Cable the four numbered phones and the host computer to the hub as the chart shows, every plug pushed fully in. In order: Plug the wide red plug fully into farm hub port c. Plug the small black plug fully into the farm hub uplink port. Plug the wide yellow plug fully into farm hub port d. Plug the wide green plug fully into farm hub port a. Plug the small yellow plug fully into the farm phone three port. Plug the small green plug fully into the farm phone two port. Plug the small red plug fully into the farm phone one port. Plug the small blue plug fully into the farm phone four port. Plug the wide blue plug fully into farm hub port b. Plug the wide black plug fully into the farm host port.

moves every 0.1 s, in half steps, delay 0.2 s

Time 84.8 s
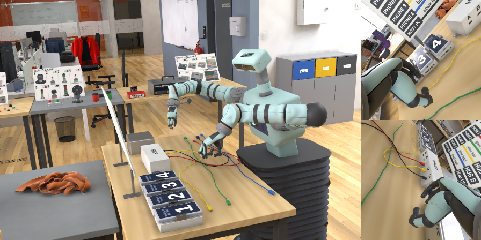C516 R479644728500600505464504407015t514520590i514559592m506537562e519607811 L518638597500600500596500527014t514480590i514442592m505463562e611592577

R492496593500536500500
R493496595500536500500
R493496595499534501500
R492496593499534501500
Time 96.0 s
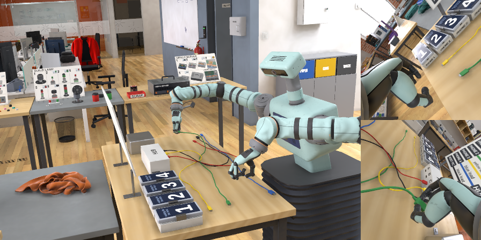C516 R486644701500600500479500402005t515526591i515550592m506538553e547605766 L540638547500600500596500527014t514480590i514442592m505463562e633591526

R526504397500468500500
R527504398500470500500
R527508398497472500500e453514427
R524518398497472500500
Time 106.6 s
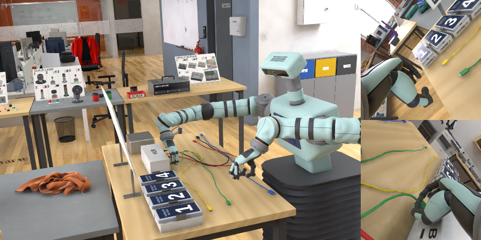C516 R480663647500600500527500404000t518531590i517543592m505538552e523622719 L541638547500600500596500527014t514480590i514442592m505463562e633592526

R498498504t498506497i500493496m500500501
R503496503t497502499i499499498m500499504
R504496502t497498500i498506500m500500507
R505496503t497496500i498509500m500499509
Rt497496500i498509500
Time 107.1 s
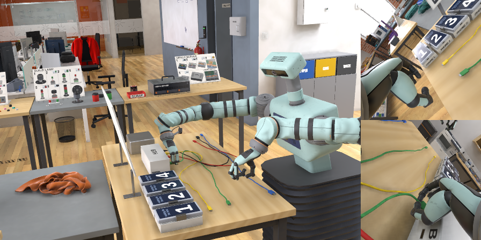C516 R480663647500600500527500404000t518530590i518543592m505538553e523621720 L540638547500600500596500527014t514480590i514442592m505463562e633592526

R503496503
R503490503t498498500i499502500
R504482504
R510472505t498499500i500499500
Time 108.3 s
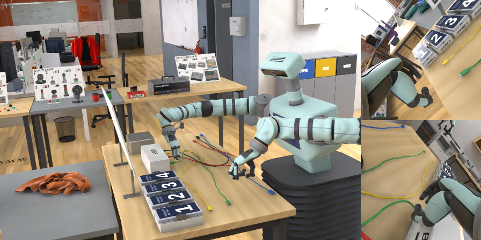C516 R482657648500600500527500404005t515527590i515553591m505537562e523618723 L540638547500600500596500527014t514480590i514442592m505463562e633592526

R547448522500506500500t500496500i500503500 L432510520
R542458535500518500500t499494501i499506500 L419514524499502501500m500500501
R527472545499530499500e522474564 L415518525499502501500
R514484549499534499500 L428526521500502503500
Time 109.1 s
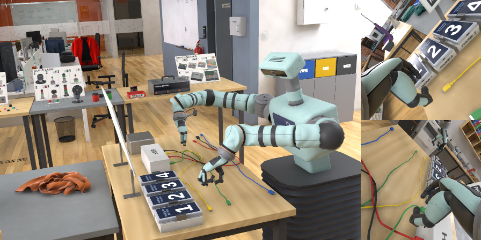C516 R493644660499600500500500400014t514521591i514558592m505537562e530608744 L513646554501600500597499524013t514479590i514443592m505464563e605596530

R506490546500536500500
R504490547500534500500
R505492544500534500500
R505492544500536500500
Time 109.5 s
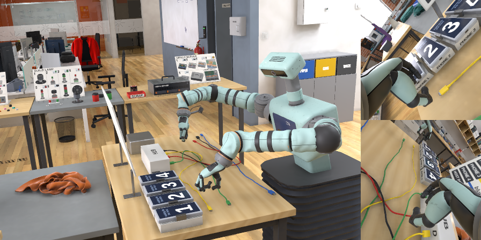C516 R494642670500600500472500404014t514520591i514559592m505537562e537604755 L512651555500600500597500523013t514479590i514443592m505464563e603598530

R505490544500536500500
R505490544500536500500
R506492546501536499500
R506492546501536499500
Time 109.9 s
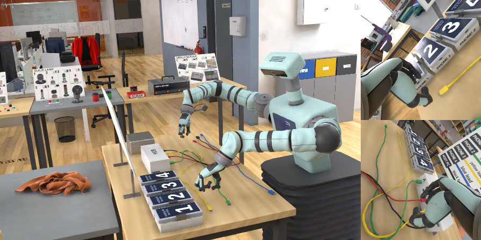C516 R494641680500600500447500415014t514520591i514559592m505537562e545601763 L512651555500600500597500523013t514479590i514443592m505464563e603598530

R505490544500534500500
R505490544500534500500
R506492543500536500500
R506492543500536500500
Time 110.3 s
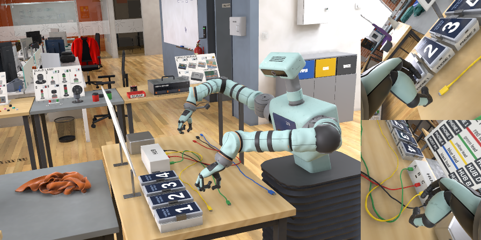C516 R495640690500600500426500432014t514520591i514559592m505537562e552597768 L512651555500600500597500523013t514479590i514443592m505464563e603598530

R505490544501536499500
R505492541501532499500
R505492536500528500500
R506494527500522500500
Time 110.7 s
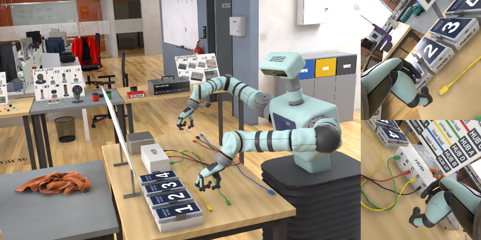C516 R496638699500600500411500455014t514520591i514559592m505537562e558595772 L512651555500600500597500523013t514479590i514443592m505464563e603598530

R505494520501516501500
hold
R503496503501502499500
hold
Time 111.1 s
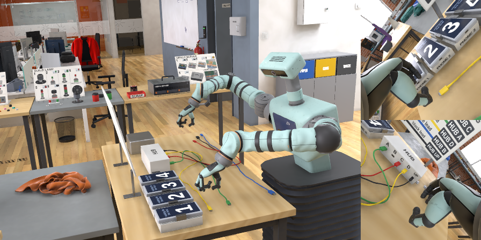C516 R496638706500600500404500472014t514520591i514559592m505537562e562594774 L512651555500600500597500523013t514479590i514443592m505464563e603598530

R500496500500500500500
L503500500t500499500
R503498500 L503516503t500497499i500503499m500500499
L502532509t500498500i500501500e487506504
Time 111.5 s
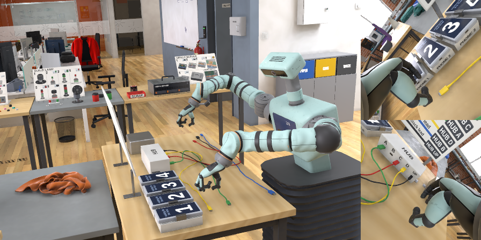C516 R496638706500600500404500473014t514520591i514559592m505537562e562594774 L512651555500600500597500523013t514479590i514443592m505464563e603598530

L502544511i500503499
L502550511500498500500i500500501
L502550511i500499500
L502542509i500499500m500500501
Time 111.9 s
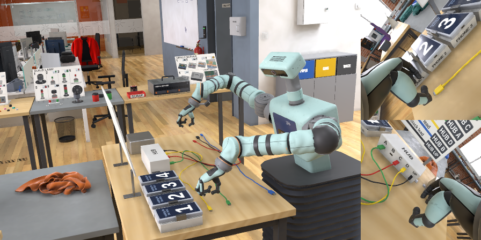C516 R496638706500600500404500473014t514520591i514559592m505537562e562594774 L512658556500600500597500523010t514477590i514444591m505464562e602599530

L503534506500500500500
L503528503
R503496500 L503518500
L503512500
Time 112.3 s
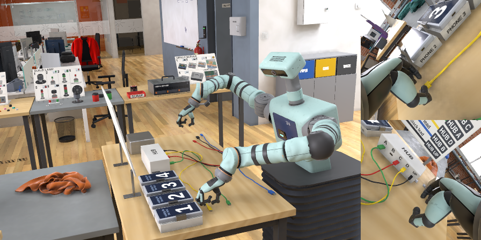C516 R496638706500600500404500472014t514520591i514559592m505537562e562594774 L512668558500600500597500524010t514476590i514444591m505464562e599604530

L503506500
hold
Lt500501500
Li500500501
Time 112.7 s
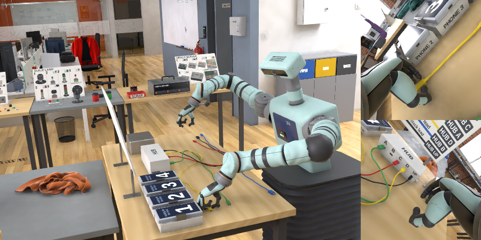C516 R496638706500600500404500472014t514520591i514559592m505537562e562594774 L512671558500600500597500524010t514476590i515444591m505464563e598605530

hold
L503498503
Lt501498500i500502501
Lt500495500i500504500
Li500505500
Li500505500
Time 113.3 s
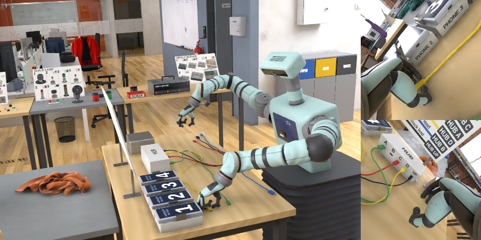C516 R496638706500600500404500472014t514520591i514559592m505537562e562594774 L512671558500600500597500524009t514476590i515445591m505464563e598605530

Lt500498500i500504501
Li500504501
L503500500t500502499i500501499
L503500500t501497497i501504497m500500498
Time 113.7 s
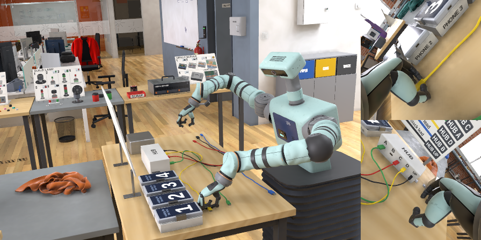C516 R496638706500600500404500472014t514520591i514559592m505537562e562594774 L512671558500600500597500524003t514473591i515450591m505464563e598605530

Lt501492495i501507495m500500497
Lt501491496i501508496
Lt501491497i501509497m500500497
Lm500500497
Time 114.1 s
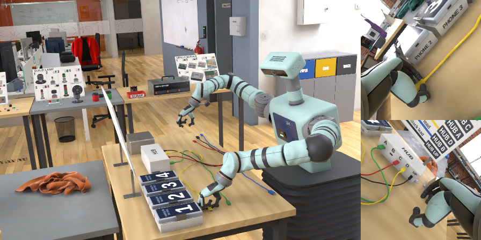C516 R496638706500600500404500472014t514520591i514559592m505537562e562594774 L512671558500600500597500524003t515472589i515451590m505464561e598605530

L503500500t501490496i502509496
Lt501489495i502510495m500500497
hold
hold
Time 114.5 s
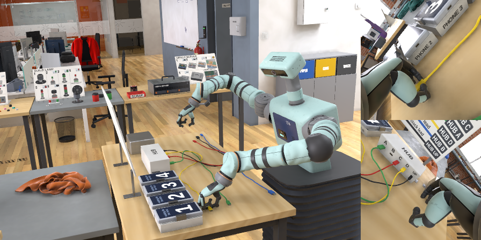C516 R496638706500600500404500472014t514520591i514559592m505537562e562594774 L512671558500600500597500524002t515472590i515451591m505464558e598605530

Lm500500498
hold
hold
L501486499t502485492i503514492m500499498
L503472500t502484491i503515491
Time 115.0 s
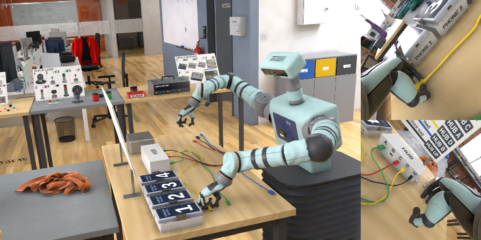C516 R496638706500600500404500472014t514520591i514559592m505537562e562594774 L512671558500600500597500524002t515472590i515451591m505463554e598605530

L507454505500504500500t502483491i503516490
L515440511500510500500
L526428520500518500500
L532424527500526500500
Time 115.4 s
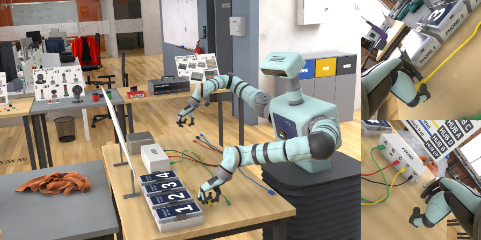C516 R496638706500600500404500472014t514520591i514559592m505537562e562594774 L513664559500600500598500522002t514472590i516451592m505462553e600603530

L531434531500532500500
L524450532501536499500
L512470532500536497500
L504482531500536500500
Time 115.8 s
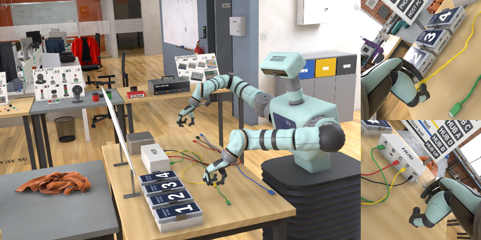C516 R496638706500600500404500472014t514520591i514559592m505537562e562594774 L519650565500600500600500502002t514472590i516451592m505462553e606597529

L498492531500536500500
L497496530501536499500
L497500530501536499500
L497500530501536501500
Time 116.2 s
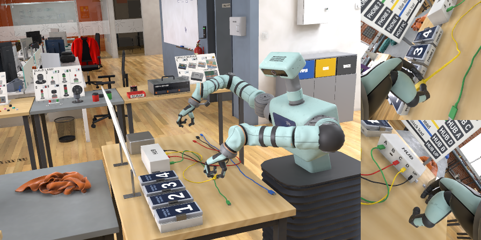C516 R496638706500600500404500472014t514520591i514559592m505537562e562594774 L519647572500600499597500474002t514472590i516451592m505462553e606597529

L495498531501536501500
L495500531500536500500e471510510
L495500531500538500500e470510511
L497498530501536499500
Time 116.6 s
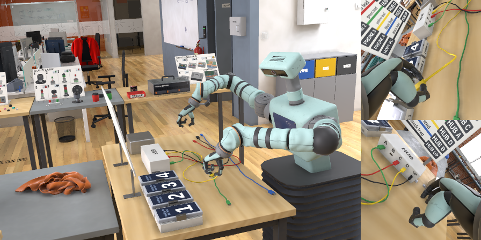C516 R496638706500600500404500472014t514520591i514559592m505537562e562594774 L518648579500600500586500449002t514472590i516451592m505462553e602599530

L497498530501536499500
L496500528501536501500
L496500528501536501500
L497500530500536500500
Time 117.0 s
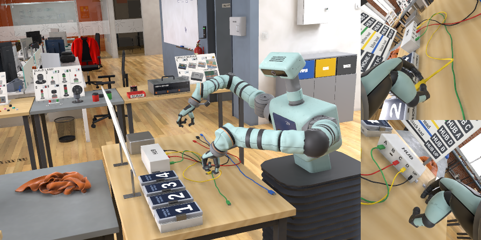C516 R496638706500600500404500472014t514520591i514559592m505537562e562594774 L516648585501600500568500427002t514472590i516451592m505462553e596602532

L495500531500536500500
L494500529500534500500
L493506528500534500500t504484491i503516488
L489516526500534500500
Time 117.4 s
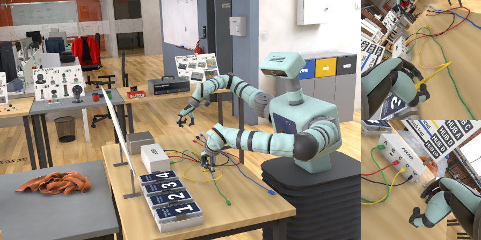C516 R496638706500600500404500473014t514520591i514559592m505537562e562594774 L515649592501600500545500411002t514472590i516451592m505462553e589605536

L479536516500526500500
L476550506499516501500i503516489
L479546500e476526521
L486532496e484516515
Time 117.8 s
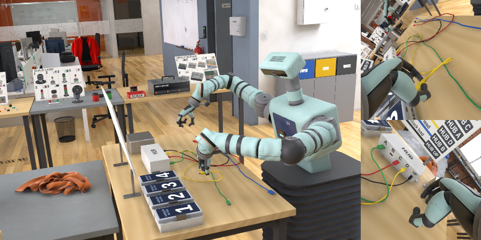C516 R496638706500600500404500473014t514520591i514559592m505537562e562594774 L511655596501600500524500403002t516472591i515452592m505462553e580611541

L495516497e491510508
hold
hold
hold
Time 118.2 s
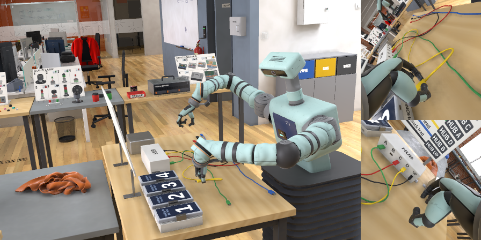C516 R496638706500600500404500472014t514520591i514559592m505537562e562594774 L508661596501600500523499403002t516472591i516452592m505462553e577615544

L501498499500502500500
L495498497
L485498495501504499500
L475498493501506499500
L469500490501504499500
